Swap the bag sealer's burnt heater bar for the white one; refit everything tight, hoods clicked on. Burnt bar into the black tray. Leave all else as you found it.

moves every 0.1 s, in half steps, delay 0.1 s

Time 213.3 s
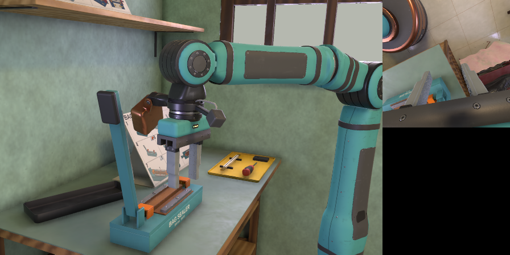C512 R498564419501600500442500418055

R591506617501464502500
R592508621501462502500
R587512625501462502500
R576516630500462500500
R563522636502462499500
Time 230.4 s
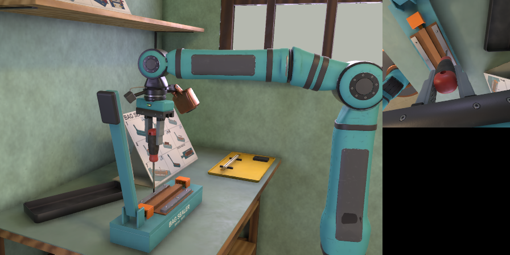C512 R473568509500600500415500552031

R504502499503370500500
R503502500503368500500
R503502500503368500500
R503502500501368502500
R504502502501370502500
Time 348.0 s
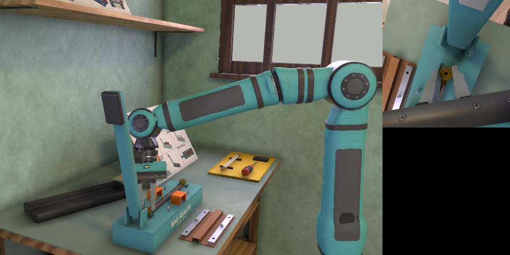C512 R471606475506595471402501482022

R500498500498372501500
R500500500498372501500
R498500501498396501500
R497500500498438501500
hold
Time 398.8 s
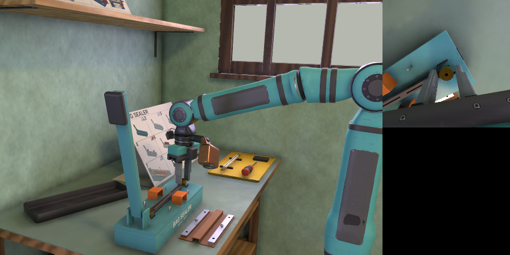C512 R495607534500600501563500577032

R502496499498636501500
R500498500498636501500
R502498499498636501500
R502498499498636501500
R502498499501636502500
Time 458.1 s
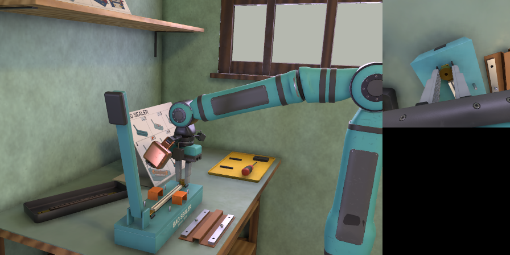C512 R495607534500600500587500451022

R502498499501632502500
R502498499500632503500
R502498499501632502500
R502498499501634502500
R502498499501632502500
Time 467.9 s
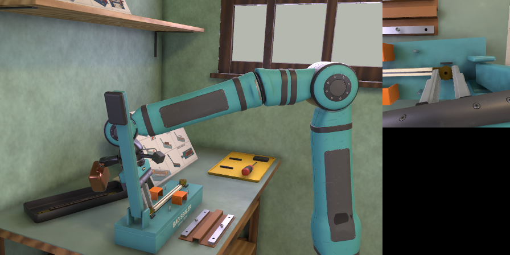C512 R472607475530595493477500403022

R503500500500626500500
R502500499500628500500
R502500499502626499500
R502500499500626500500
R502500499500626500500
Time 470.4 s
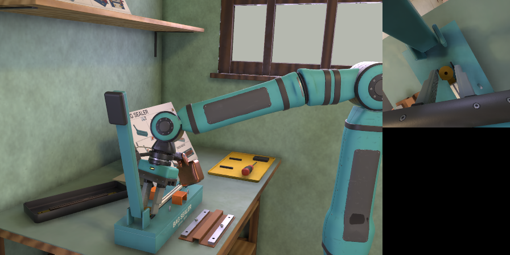C512 R472607475483595475417499555031

R503498498500372500500
R504496499499372498500
R504496499500372497500
R503496500502372499500
R503498500500372500500
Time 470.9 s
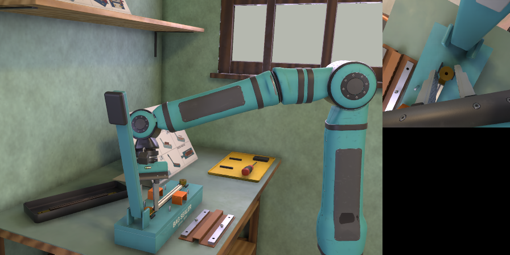C512 R473607475509595471404500471031

R504498499500384500500
R504498502499424498500
hold
hold
R503496500
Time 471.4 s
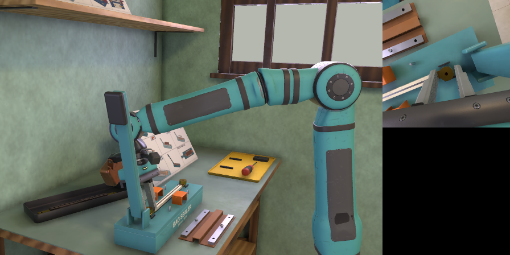C512 R473607475527595485448501415031

hold
hold
R502498499501544502469
R502498499501588502500
R503496500500620503500
R503496500498628501500
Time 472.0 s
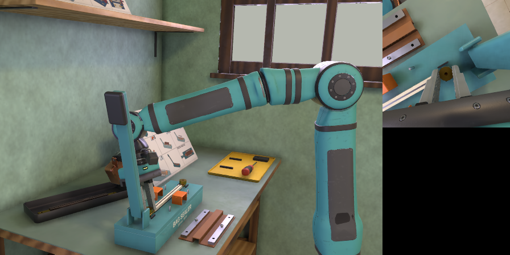C512 R473607475522595479431501428023

R503496500500628500500
R503496500500630500500
R503496500500628500500
R504496502500628500500
R504496502500622500500
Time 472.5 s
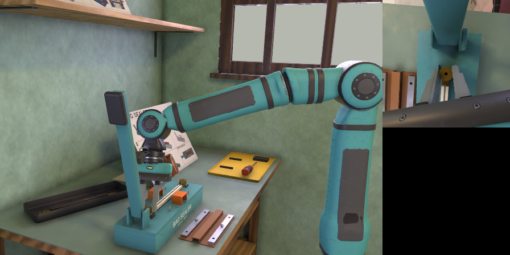C512 R472607475494595470402499518022

R504496502497616500500
R506496501497610500500
R506496501498604501500
R506496501498592501500
R506496501497562500500
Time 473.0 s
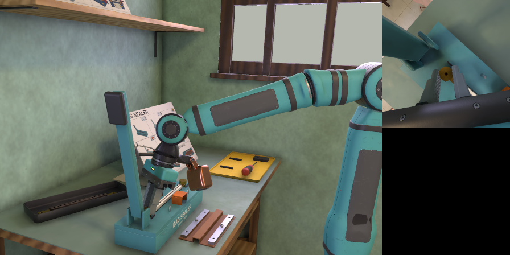C512 R472607475474595484445499584022

hold
hold
hold
R506496501500494500510
R504496499500466500509
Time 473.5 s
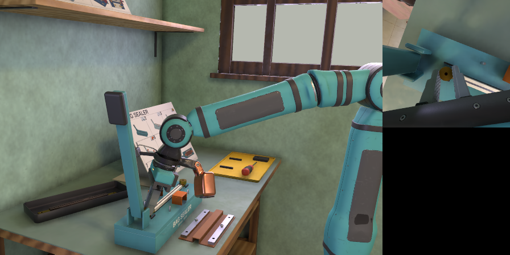C512 R472607475469595494477499597022

R504496499499434498500
R502498499500408497500
R502498499500398500500
R502498499500390500500
R502498499500382500500
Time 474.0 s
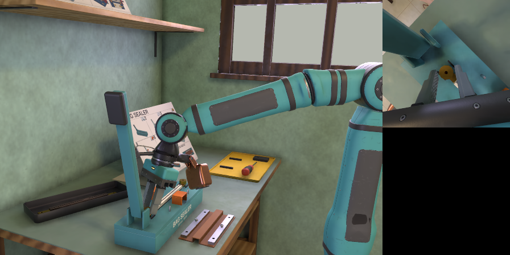C512 R473607475475595483441500581031

R503498500502376499500
R502498499500374500500
R504498499500372500500
R504498499500372500500
R503498500502372499500
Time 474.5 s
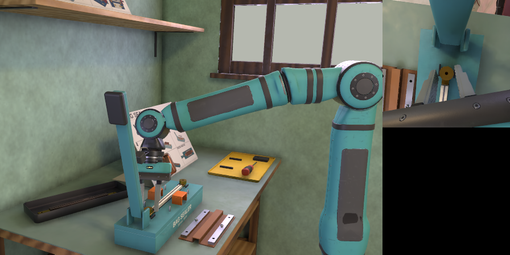C512 R473607475502595470400500493031

R503498500500372497500
R503498500500382497500
R503496500499420498500
hold
R504496502500490500500
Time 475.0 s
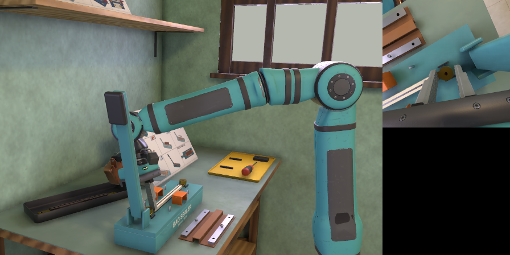C512 R473607475526595484444501417031

hold
hold
R502498499498544501469
R502498499498588501500
R503496500498622501500
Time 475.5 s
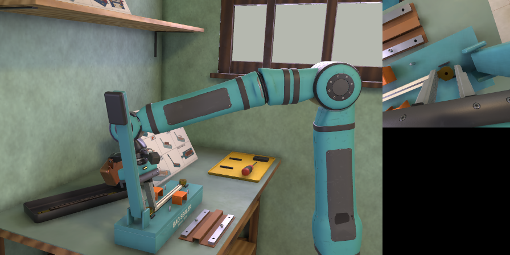C512 R473607475526595483444501417030

R503496500500628500500
R503496500500630500500
R503496500500630500500
R503496500500628500500
R503496500500626500500
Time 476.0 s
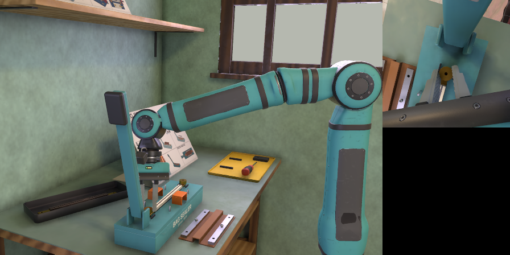C512 R472607475500595469400499499022

R504496502500622500500
R504496502500618500500
R504496502499610498500
R503496500497604500500
R504496499498592501500
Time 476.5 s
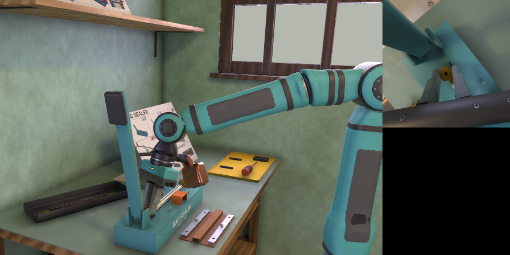C512 R472607475475595482439499579022

R504496499498562501500
hold
hold
hold
R506496501499494498510
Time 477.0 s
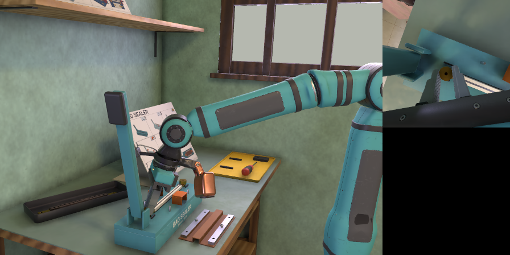C512 R472607475469595494477499597022

R504496499499466498509
R504496499499434498500
R503498500500408500500
R502498499500396500500
R502498499500390500500
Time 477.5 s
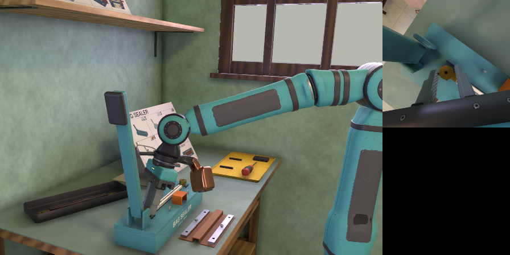C512 R473607475473595487455500589031

R502496499500384500500
R503498500500378500500
R503498500500372500500
R503498500500372500500
R503498500500372500500
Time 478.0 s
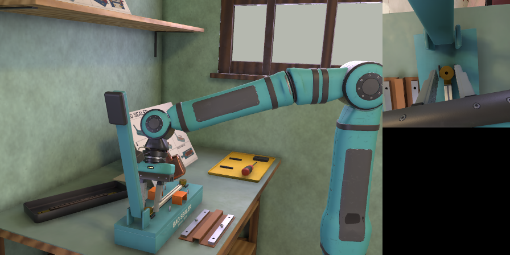C512 R473607475496595470401500513031

R503498500500372500500
R504498499502372499500
R504498499502382499500
R503496500499420498500
R503496500499460498500
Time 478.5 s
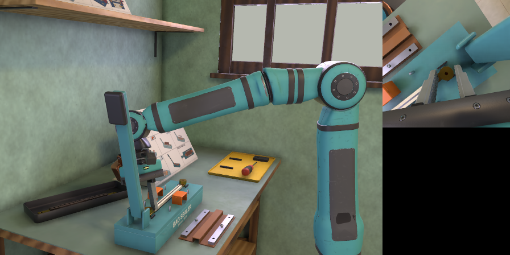C512 R473607475523595480433500425031

hold
hold
hold
R502498499500546500469
R502498499500588503500
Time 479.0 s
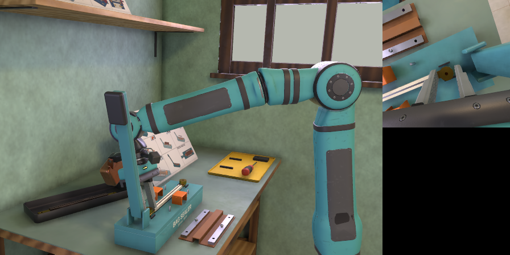C512 R473607475527595484448500415031

R503498500500622503500
R501498502500628500500
R501498502500630500500
R503498500500628500500
R503498500500626500500
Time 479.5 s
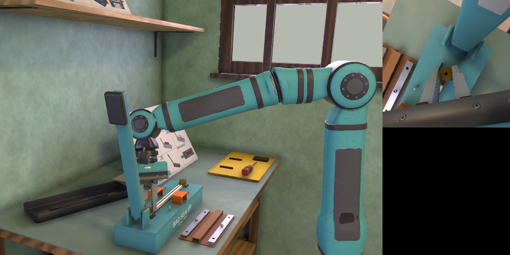C512 R473607475506595470402499479022

R504498502500624500500
R504498502499620498500
R504498502499616498500
R504498502497610500500
R504498502497604500500
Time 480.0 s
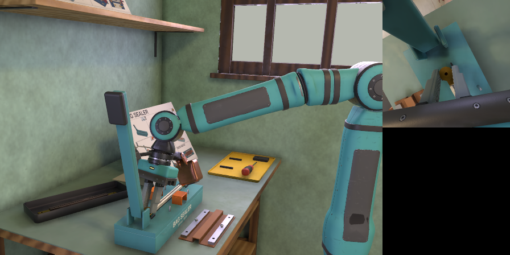C512 R472607475479595478425499567022

R506498501498594501500
R506498501499564498500
R504498499499532498500
hold
hold
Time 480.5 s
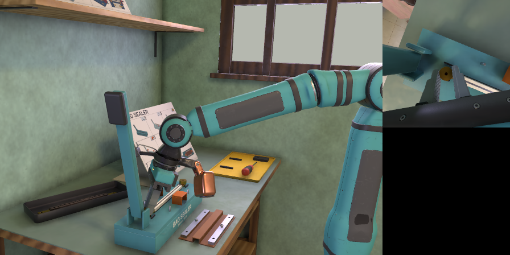C512 R472607475469595493476499597022

hold
R506498501500468500510
R506498501500434500509
R506498501500406500500
R502498499500396500500
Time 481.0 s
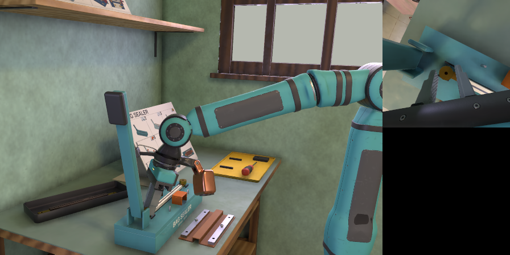C512 R473607475471595489462499593031

R502498499500390500500
R502496499500382500500
R503496500502376499500
R502498499502372499500
R502498499502372499500
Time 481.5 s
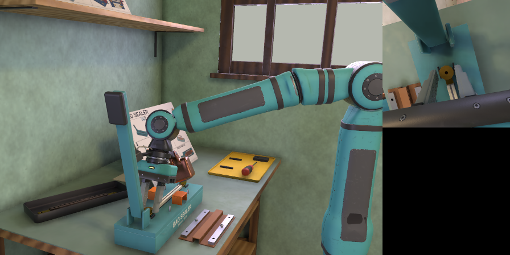C512 R473607475489595471405499532031

R504498499499372498500
R504498499499372498500
R503498500500372500500
R503498500500382500500
R503496500500420500500
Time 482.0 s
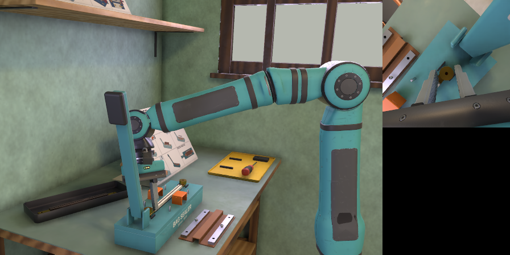C512 R473607475516595474415500447031

hold
R503496500500490500500
hold
R503498500
R503498500500510500469
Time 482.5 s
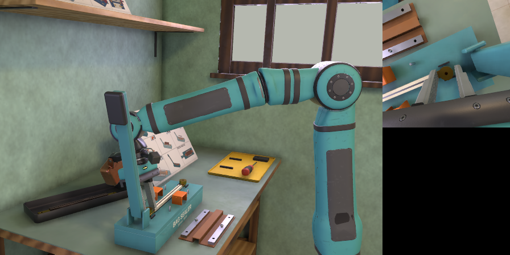C512 R473607475526595484447500415031

R503498500500548500500
R503498500500590500500
R503498500500620500500
R503498500500628500500
R503498500500628500500
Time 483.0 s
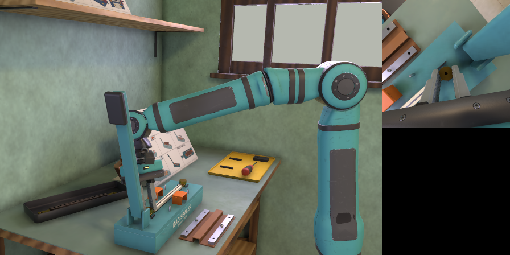C512 R473607475517595475417500445022

R503498500500628500500
R503498500500628500500
R504498502500628500500
R504498502500622500500
R504498502500616500500
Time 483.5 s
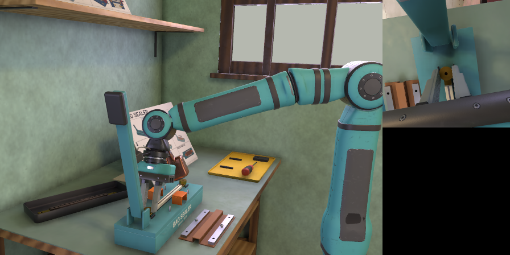C512 R472607475487595472408499539022

R503498500499608498500
R503498500497602500500
R504498499498590501500
R504498499498558501500
hold
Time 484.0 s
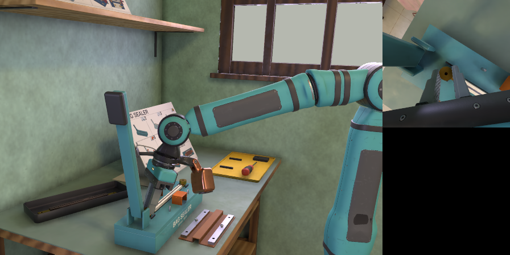C512 R472607475471595491466499594022

hold
hold
R506498501499468498510
R506498501499434498509
R503498500499406498500
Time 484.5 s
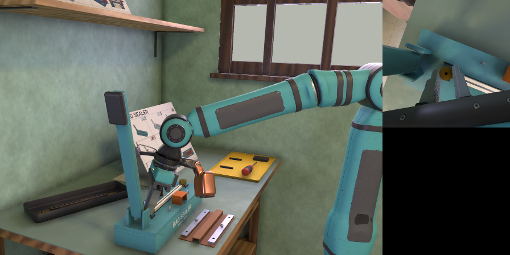C512 R472607475470595493474499597032

R502498499500396500500
R502498499500390500500
R502496499500382500500
R503498500500376500500
R502498499500372500500
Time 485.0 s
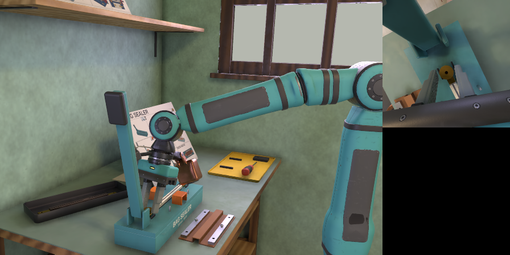C512 R473607475485595474413500550031

R503498500500372500500
R503496500500372500500
R503496500500372500500
R504498499500372500500
R504498499500382500500
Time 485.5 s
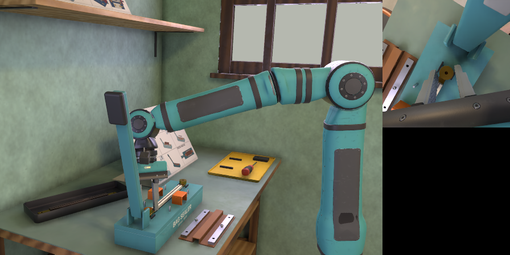C512 R473607475513595473410500456031

R503498500499420498500
hold
R503498500500490500500
hold
hold
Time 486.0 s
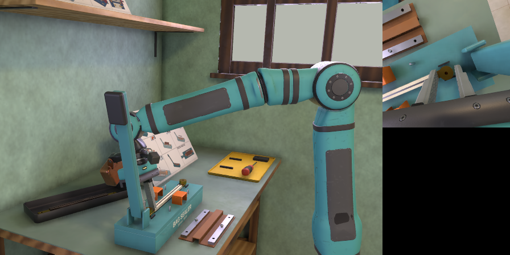C512 R473607475526595484447500415031

R503496500500544500469
R502496499500588500500
R503496500500622500500
R503496500500628500500
R503496500500630500500
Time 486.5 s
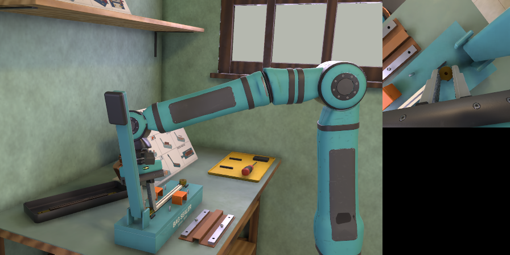C512 R473607475517595475418500443022

R503496500500628500500
R503496500500628500500
R503496500500628500500
R503496500500622500500
R503496500498616501500
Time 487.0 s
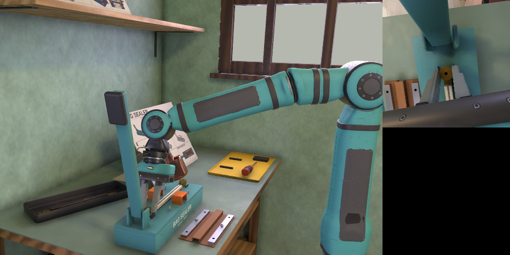C512 R472607475488595472407500537022

R504496499498610501500
R504496499498604501500
R504496499498592501500
R504496499498562501500
hold
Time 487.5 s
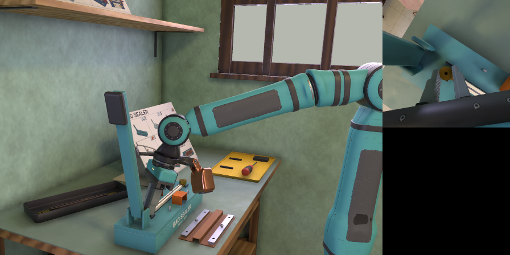C512 R472607475471595490465499594022

hold
hold
R504496499499494498510
R504496499499466498509
R504496499499434498500
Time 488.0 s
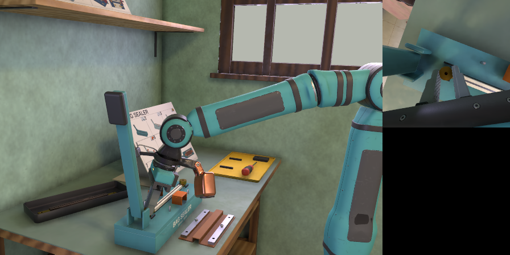C512 R472607475469595494478499597022

R503498500500408500500
R502498499500396500500
R502498499500390500500
R502496499500384500500
R503498500500378500500
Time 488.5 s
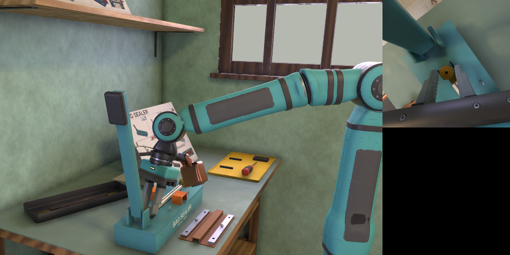C512 R473607475480595477423500564031

R503498500500372500500
R503498500500372500500
R503498500500372500500
R503496500500372500500
R503498500499372498500
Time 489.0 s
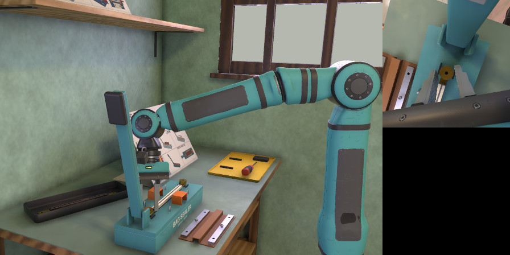C512 R473607475505595470401500484031

R504498499499382498500
R503498500499420498500
R503496500500460500500
R503496500
hold
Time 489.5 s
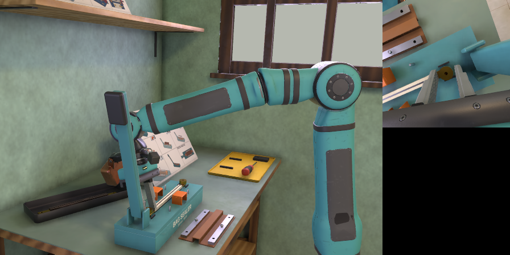C512 R473607475526595484447500415031

hold
R503498500500546500469
R503498500500588500500
R503496500501622502500
R503496500500628500500
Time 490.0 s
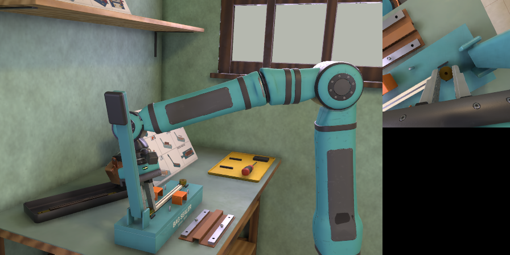C512 R473607475522595479430500429022

R503496500500630500500
R503496500500628500500
R503496500500626500500
R503496500500624500500
R503496500500620500500
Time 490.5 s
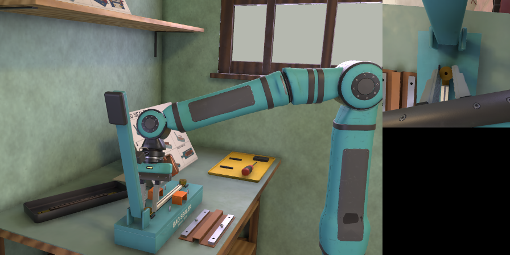C512 R472607475494595470402499518022

R504496502500616500500
R504496502498610501500
R504496499498604501500
R504496499498594501500
R504496499497564500500
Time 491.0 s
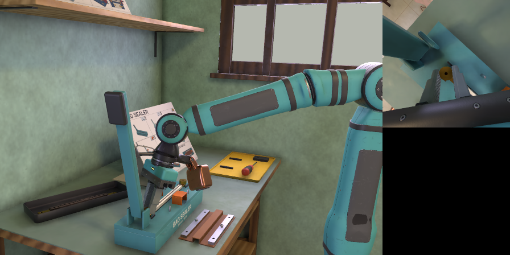C512 R472607475472595486451499587022

R504496499497532500500
hold
hold
hold
R504496499500466500510
